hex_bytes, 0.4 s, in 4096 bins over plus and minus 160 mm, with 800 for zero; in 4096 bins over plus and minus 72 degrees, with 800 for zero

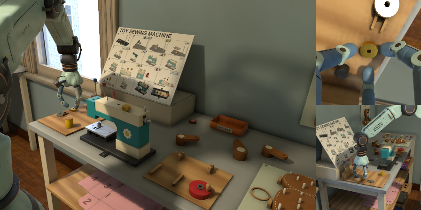R -347 400 982, 0 100 0, -69 0 72, 36, tips 0 -26 146, 23 13 147, -23 13 146. Base. Camera 435, 2 37 93, 100 -5 0

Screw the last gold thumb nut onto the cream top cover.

81180C903800800800BDD800800800800800800800800800800800800
